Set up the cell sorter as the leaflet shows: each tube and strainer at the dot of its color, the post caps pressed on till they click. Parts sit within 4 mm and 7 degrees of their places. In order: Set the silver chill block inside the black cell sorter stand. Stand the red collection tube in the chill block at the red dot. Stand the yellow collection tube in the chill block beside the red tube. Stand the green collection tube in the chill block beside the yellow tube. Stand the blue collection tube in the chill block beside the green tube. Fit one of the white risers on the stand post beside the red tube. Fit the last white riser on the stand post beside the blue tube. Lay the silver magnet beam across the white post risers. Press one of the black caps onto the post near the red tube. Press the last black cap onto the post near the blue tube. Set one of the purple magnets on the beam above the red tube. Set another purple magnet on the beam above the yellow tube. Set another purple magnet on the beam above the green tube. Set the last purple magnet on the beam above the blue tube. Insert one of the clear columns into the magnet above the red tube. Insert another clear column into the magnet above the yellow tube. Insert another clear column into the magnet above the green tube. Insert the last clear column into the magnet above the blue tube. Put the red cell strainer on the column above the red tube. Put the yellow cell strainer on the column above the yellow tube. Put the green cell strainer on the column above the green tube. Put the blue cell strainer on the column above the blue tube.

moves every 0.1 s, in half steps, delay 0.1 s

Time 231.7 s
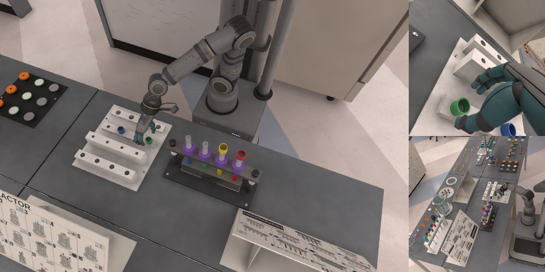C559 R452732383501600500439500420048t513509605i520569605m506569605e530657438

hold
R497512499t500504500i500497500m500497500
R497524499t500506500i500495500m500495500
R498532501i500495500
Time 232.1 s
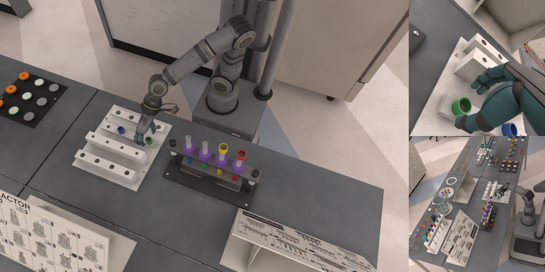C559 R452733383500600500439500421045t513511605i520568605m506568605e530657438

R500530500t500505500i500495500m500495500
Rt500505500i500495500m500495500
Ri500495500m500495500
Rt500505500i500495500m500495500
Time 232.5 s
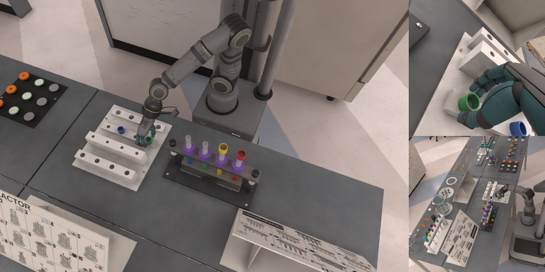C559 R452738383500600500439500421032t513517605i520562605m506561605e527657439

Rt500505500i500495500m500495500
Rt500505500i500495500m500495500
Rt500506500i500495500m500495500
Rt500501499i500495500m500495500
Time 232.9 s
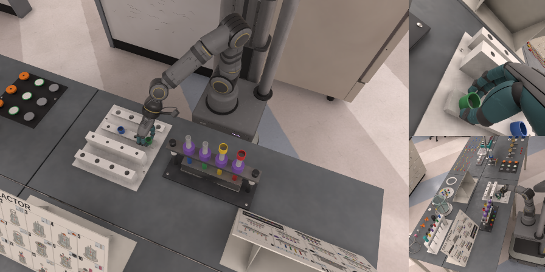C559 R452738383500600500439500421022t513522605i520556605m506556605e527657439

Rt500503499i500499500m500499500
Rt500508498i499498499m499498499
Rt501513497i499496499m499497498
Rt501514496i499494498m499494497
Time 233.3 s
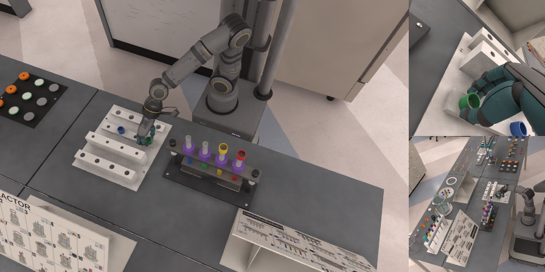C559 R452738383500600500439500421020t513523605i520555605m505555605e527657439

hold
Ri499493498
hold
R499488498t500510498i499495499m500495499
R499468498t500509498m500496499
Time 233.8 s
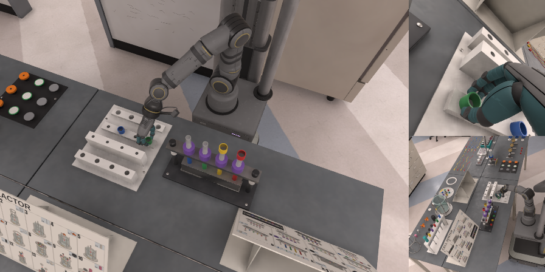C559 R452738383500600500439500421018t513524604i520554605m505554605e527657439

R504438500t500508498
R513410501501498502500i499496499e566510477
R530390500500496500500t500507499e583516475
R549380497500492500500i500496499m500497499e589522479
